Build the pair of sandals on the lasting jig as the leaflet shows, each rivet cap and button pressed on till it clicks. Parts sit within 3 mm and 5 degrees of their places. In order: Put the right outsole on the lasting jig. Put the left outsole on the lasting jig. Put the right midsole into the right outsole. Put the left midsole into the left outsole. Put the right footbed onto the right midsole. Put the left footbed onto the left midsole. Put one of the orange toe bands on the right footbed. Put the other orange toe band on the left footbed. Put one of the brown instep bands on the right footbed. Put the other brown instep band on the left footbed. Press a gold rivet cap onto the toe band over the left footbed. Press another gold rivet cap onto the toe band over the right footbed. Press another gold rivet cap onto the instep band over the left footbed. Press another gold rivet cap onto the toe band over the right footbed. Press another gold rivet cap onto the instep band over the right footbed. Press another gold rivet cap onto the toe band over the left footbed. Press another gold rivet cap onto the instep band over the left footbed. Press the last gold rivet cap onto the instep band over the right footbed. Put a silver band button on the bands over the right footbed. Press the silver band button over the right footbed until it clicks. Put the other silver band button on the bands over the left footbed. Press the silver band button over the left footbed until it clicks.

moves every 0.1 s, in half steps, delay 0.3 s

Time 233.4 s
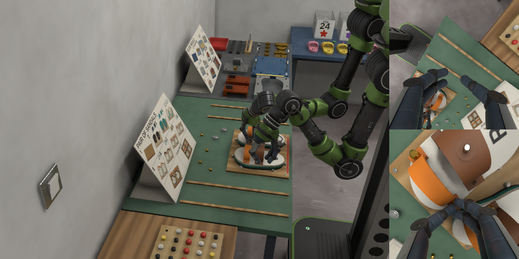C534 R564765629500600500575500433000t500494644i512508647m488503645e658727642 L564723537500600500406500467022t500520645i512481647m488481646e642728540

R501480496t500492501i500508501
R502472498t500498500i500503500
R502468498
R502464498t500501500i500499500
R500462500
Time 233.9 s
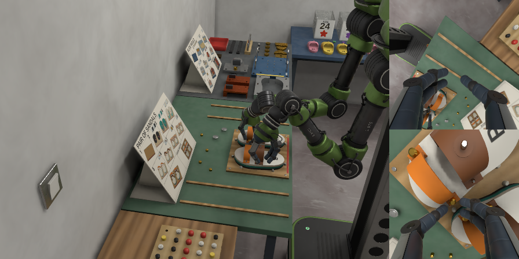C534 R564763628500600500575500433023t500479645i512520647m488519646e657727641 L564723537500600500406500467022t500520645i512481647m488481646e642728540

R485460507500498500500
R466462516500496500500
R436476530500492500500
R414496544500488500500
R392514556500484500500
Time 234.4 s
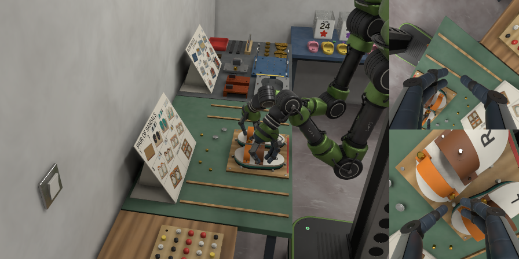C534 R563757627500600500575500434023t500479645i512519647m488519646e655727641 L564723537500600500406500467022t500520645i512481647m488481646e642728540

R379526562500482500500
R371534565500482502500
R370540568500482502500
R372542567500482502500
R376542567500482502500
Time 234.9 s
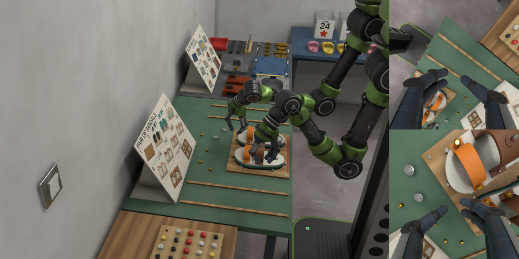C534 R546756636501600500580499440022t500479645i512519647m488519646e642722641 L564723537500600500406500467022t500520645i512481647m488481646e642728540

R387540561500484502500
R402536554499486504500
R422528542499488504500
R443522533499490504500
R465512518500494502500
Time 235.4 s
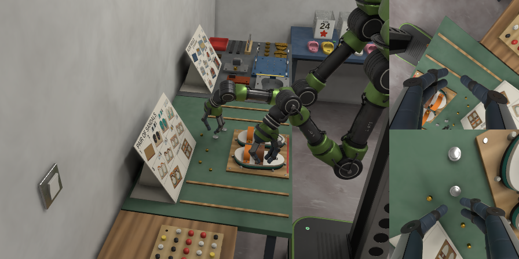C534 R521765649502600500587499450022t500479645i512519647m488519646e622712645 L564723537500600500406500467022t500520645i512481647m488481646e642728540

R484506511
hold
hold
hold
hold
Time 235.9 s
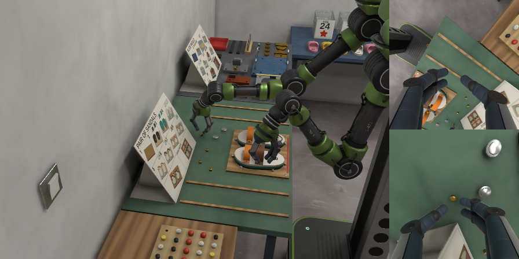C534 R509769655501600500590499456022t500479645i512519647m488519646e611703648 L564723537500600500406500467022t500520645i512481647m488481646e642728540

hold
R502512500
R500524500500500502500
R500530500
R502528500
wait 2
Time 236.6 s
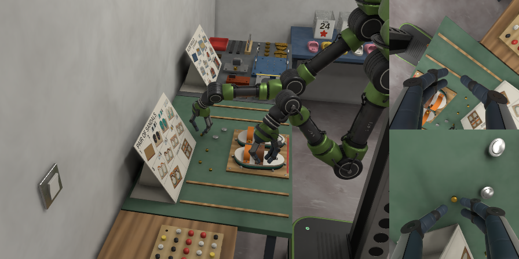C534 R509771656500600500590500456022t500479645i512519647m488519646e611702648 L564723537500600500406500467022t500520645i512481647m488481646e642728540

hold
hold
hold
hold
hold
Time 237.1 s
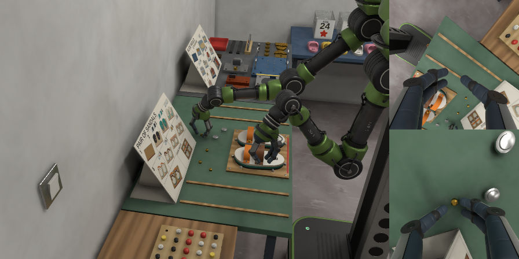C534 R509775656500600500590500456022t500479645i512519647m488519646e610702648 L564723537500600500406500467022t500520645i512481647m488481646e642728540

Rt500505500i500495500m500496500
hold
Rt500505500i500495500m500496500
Rt500505500i500495500m500495500
Rt500505500i500495500
Rt500505500i500495500m500495500
Rt500505500i500494500m500495500
Rt500505500i500494500m500495500
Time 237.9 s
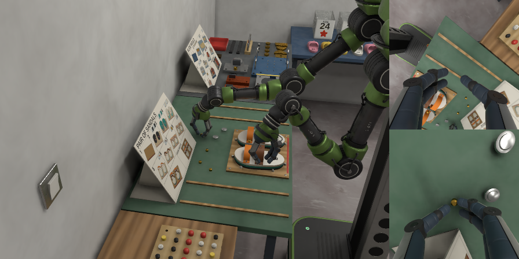C534 R509775656500600500590500456011t500486645i512513647m488514646e610702648 L564723537500600500406500467022t500520645i512481647m488481646e642728540

Rt500505500i500497500m500495500
Rt500499500i500500499m500495500
Rt500502499i500496498m500499499
Rt500505497i500493497m500498498
R502500502
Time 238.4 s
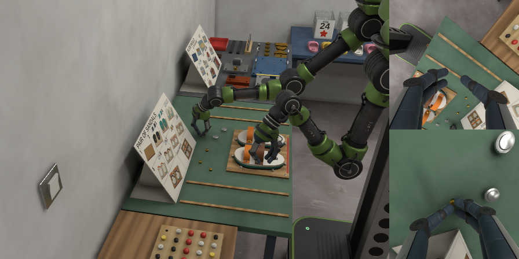C534 R509774656500600500590500456000t500492646i512509648m488508647e610702648 L564723537500600500406500467022t500520645i512481647m488481646e642728540

hold
hold
R502488500
R504474499t500505498
R513458496m500499500
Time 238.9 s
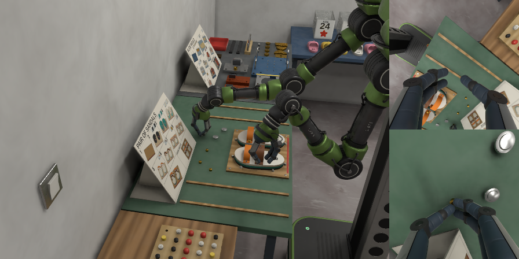C534 R509775656500600500590500456000t500493645i512507646m488505645e610701648 L564723537500600500406500467022t500520645i512481647m488481646e642728540

R530446488500502500500
R561440477500506500500i500494498
R589438466498510500500t500505498m500499500
R618440455500514500500t500506497i500493497m500498499
R635444446500516498500t500507497i500492497m500497499
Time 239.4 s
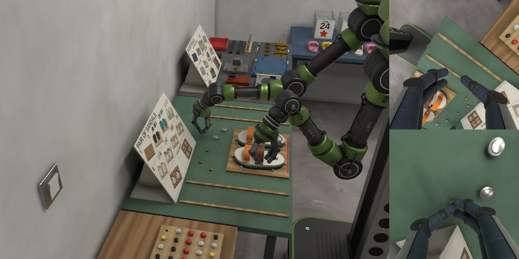C534 R510770655500600500590501455000t500493645i512507647m488505645e613704647 L564723537500600500406500467022t500520645i512481647m488481646e642728540

R644448442500516498500t500508496i500491496
R650452441500516498500t500509496i500490496m500496499
R652456441500516498500
R652458441500518498500
R652464441500518498500
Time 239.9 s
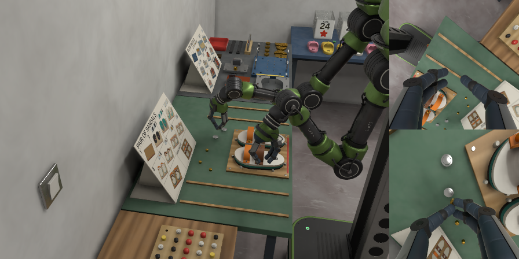C534 R531758646499600500585501448000t500494644i512507647m488504645e632718644 L564723537500600500406500467022t500520645i512481647m488481646e642728540

R650472443500518498500
R639488449499516496500
R622506456499514496500
R586526470
R552538483500506498500
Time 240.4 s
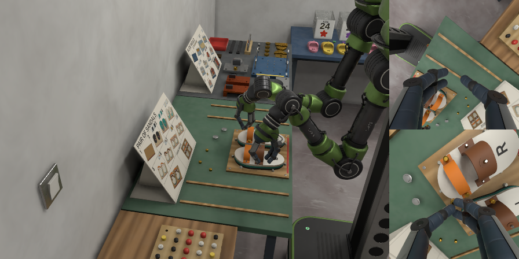C534 R561750634498600500579501438000t500494644i512508647m488503645e654726642 L564723537500600500406500467022t500520645i512481647m488481646e642728540

R525532493
R510520498
hold
hold
hold
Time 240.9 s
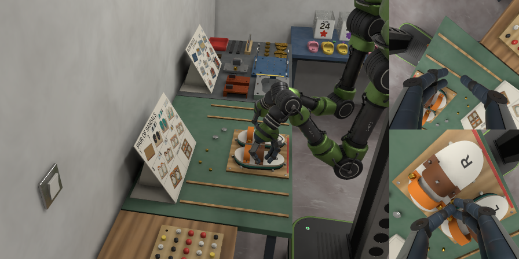C534 R577755627500600500574500433000t500494644i512508647m488503645e667729644 L564723537500600500406500467022t500520645i512481647m488481646e641728540

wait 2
R502500502
R502506502
R503510504
R503512504
R503512504
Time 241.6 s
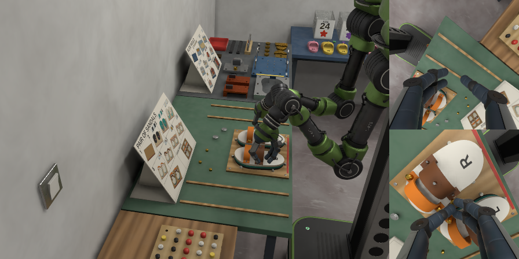C534 R578756627500600500574500433000t500494644i512508647m488503645e667729644 L564723537500600500406500467022t500520645i512481647m488481646e642728540

R505514503
R505514503
R505514503
R502514502
R502514502
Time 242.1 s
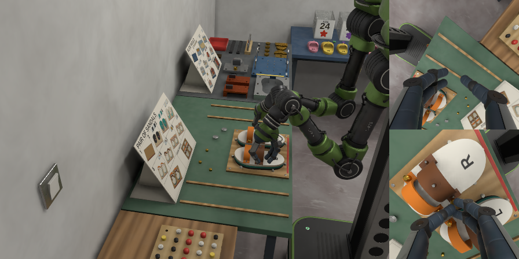C534 R578758628500600500574500433000t500494644i512508647m488503645e668729644 L564723537500600500406500467022t500520645i512481647m488481646e642728540

R502514500
R502514500
R502512500
R502512500
R502514500
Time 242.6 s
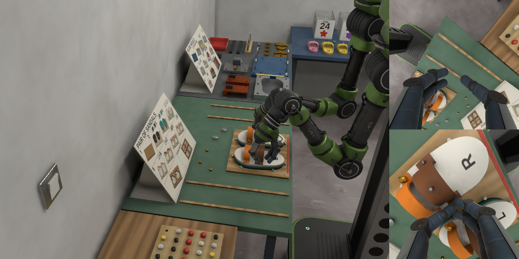C534 R578761628500600500574500433000t500494644i512508647m488503645e669729645 L564723537500600500406500467022t500520645i512481647m488481646e642728540

R502514502
R502514502
R502514502
R502514502
hold
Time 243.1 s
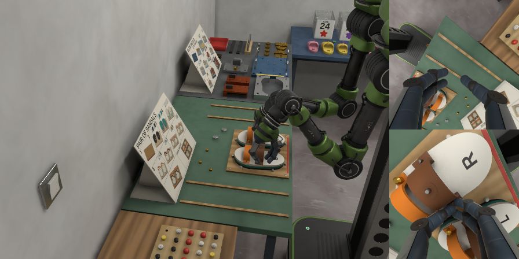C534 R578764628500600500574500433000t500494644i512507647m488503645e670729645 L564723537500600500406500467022t500520645i512481647m488481646e642728540

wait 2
R502506500t500507497i500492497m500500499
R502504498t500498499i500500498m500506500
R501500496t500489501i500508500m500514502
R501496494t500486501i500512500m500515502
R501488494t500486502i500513501
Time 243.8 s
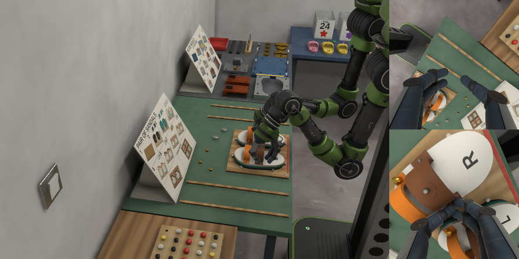C534 R578764628500600500574500433000t500494644i512508647m488503645e670729645 L564723537500600500406500467022t500520645i512481647m488481646e642728540

R501480496t500493501
R504472497t500498500i500503500
R502468498
R502464498i500499500
R498462498
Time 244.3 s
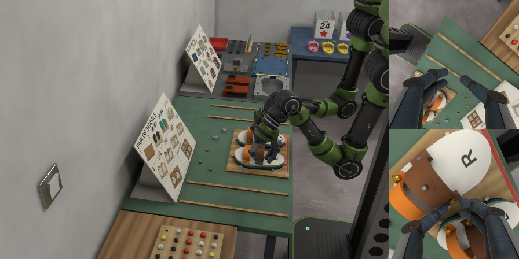C534 R578763627500600500574500433023t500479646i512520646m488518646e669729645 L564723537500600500406500467022t500520645i512481647m488481646e641728540

R483460497500498500500
R460464495500496500500
R428478495500492500500
R399496494500488500500
R377512493500484500500
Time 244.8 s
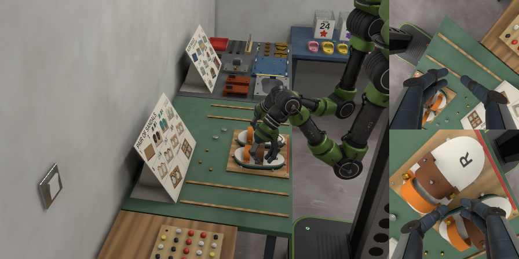C534 R576756626500600500575500434022t500480645i512519646m488519647e665728643 L564723537500600500406500467022t500520645i512481647m488481646e642728540

R363526494500482500500
R355534495498480500500
R353538496498480502500
R355540495498480502500
R359542493500482502500
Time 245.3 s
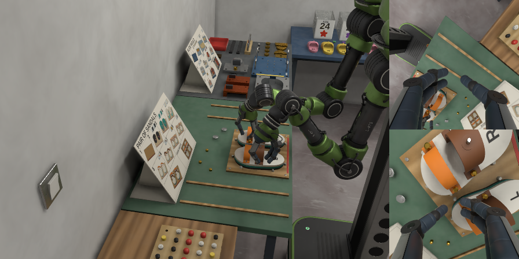C534 R554757625501600500581499441022t500480645i512519646m488519647e645723638 L564723537500600500406500467022t500520645i512481647m488481646e642728540

R371540494500484502500
R387536494498486502500
R412530495499488504500
R435524497499490504500
R461516499
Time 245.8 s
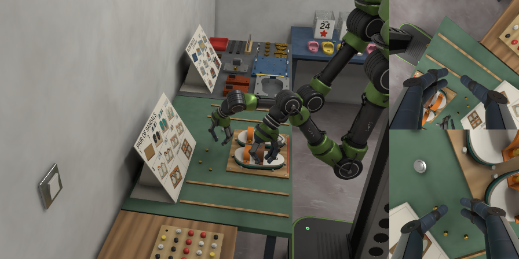C534 R528764625502600500587498451022t500480645i512519646m488519647e627714636 L564723537500600500406500467022t500520645i512481647m488481646e642728540

hold
hold
hold
hold
hold
